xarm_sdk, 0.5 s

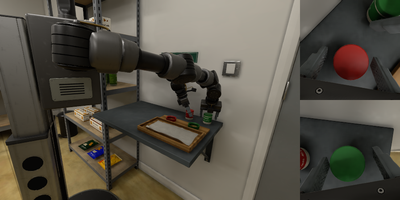R 779 -106 44, 32 32 -89, 70 -71 0, 78. L 715 -7 44, 37 -27 -89, -58 -81 0, 78. Base. Camera 71 -685 377, 43 86 -27, 90 -44 3
right.set_servo_cartesian([779.2, -106.2, 44.3, -180.0, -27.0, 44.3])
right.set_gripper_position(599)
left.set_servo_cartesian([715.1, -6.8, 44.2, 179.8, -26.9, -35.7])
left.set_gripper_position(601)
base.move(0.0, 0.0, 0.0)

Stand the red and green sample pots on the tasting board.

right.set_servo_cartesian([778.7, -105.7, 44.3, -180.0, -27.0, 44.3])
right.set_gripper_position(311)
left.set_servo_cartesian([714.9, -6.4, 43.6, 179.8, -26.9, -35.6])
left.set_gripper_position(307)
base.move(0.1, 0.0, 0.0)
